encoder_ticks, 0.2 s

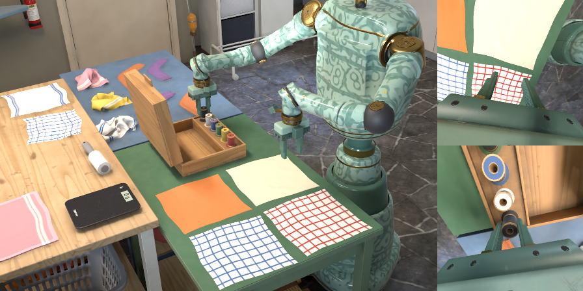R joints 36 44 -24 82 91 -121 -38, 485 -417 892, 2 0 -100, 100 0 2, 29. L joints 79 37 -87 110 111 -108 18, 418 142 969, -1 0 -100, -100 -1 1, 51. Torso joints 382. Base. Camera 1296 1447 1966, -36 -77 -52, -89 45 -5
2458,2549,1779,2984,3078,675,1621,29,2949,2474,1063,3303,3311,822,2249,51,382,0,0,2048

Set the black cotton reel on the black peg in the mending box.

2451,2546,1780,2978,3065,690,1608,21,2949,2474,1063,3303,3311,822,2249,51,382,0,0,2048
